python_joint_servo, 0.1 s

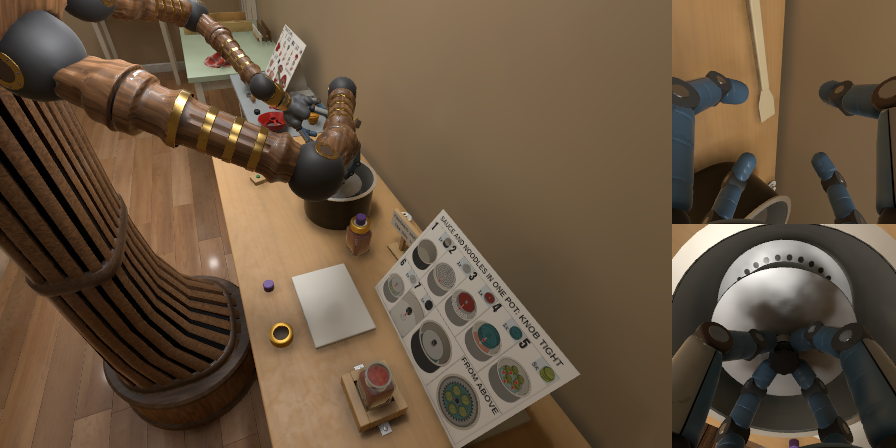R joints 28 66 -92 94 66 -89 165, 660 -25 139, -1 1 -100, -13 -99 -1, 28, tips 0 -24 178, 24 -1 178, 0 24 178, -24 1 178. L joints 61 76 -121 123 7 -65 -40, 701 240 170, 76 0 -65, 43 76 50, 100, tips 0 60 179, 60 0 179, 0 -60 179, -59 0 179. Torso joints 447. Base. Camera 309 -892 804, 27 67 -69, 94 -35 3
right.servo_j([0.482, 1.152, -1.606, 1.644, 1.155, -1.562, 2.874])
right.gripper.move(0.028)
right.move_thumb(0.000, -0.024, 0.178)
right.move_index(0.024, -0.001, 0.178)
right.move_middle(0.000, 0.024, 0.178)
right.move_ring(-0.024, 0.001, 0.178)
left.servo_j([1.057, 1.322, -2.119, 2.149, 0.116, -1.130, -0.691])
left.gripper.move(0.100)
left.move_thumb(0.000, 0.060, 0.179)
left.move_index(0.060, 0.000, 0.179)
left.move_middle(0.000, -0.060, 0.179)
left.move_ring(-0.059, 0.000, 0.179)
torso.move(0.447)
base.move(0.000, 0.000, 0.000)

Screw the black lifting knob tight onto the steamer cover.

right.servo_j([0.482, 1.157, -1.618, 1.645, 1.158, -1.552, 2.878])
right.gripper.move(0.031)
right.move_thumb(0.000, -0.026, 0.178)
right.move_index(0.025, 0.000, 0.178)
right.move_middle(0.000, 0.025, 0.177)
right.move_ring(-0.026, 0.000, 0.178)
left.servo_j([1.057, 1.320, -2.120, 2.146, 0.113, -1.129, -0.690])
left.move_thumb(0.000, 0.059, 0.179)
left.move_index(0.059, 0.000, 0.179)
left.move_middle(0.000, -0.059, 0.179)
torso.move(0.449)
